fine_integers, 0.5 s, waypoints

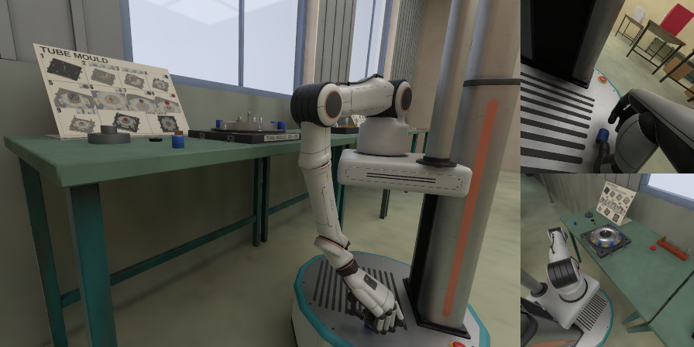R 39 197 280, -4 -8 -100, -96 27 2, 25, tips 23 34 155, 24 100 156, 9 62 106, -14 57 94, -30 56 85. Base. Camera 161 920 888, 33 -92 -21, -94 -34 3
3926,19739,27968,18531,-24313,625,2527,2345,3397,15452,2368,9952,15606,908,6155,10572,-1397,5728,9410,-3014,5578,8492,0,0,0

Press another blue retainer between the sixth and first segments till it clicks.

3933,19767,26272,18555,-24361,550,2557,2334,3330,15463,2368,9966,15612,910,6156,10583,-1399,5731,9413,-2985,5579,8502,-11,-3,0
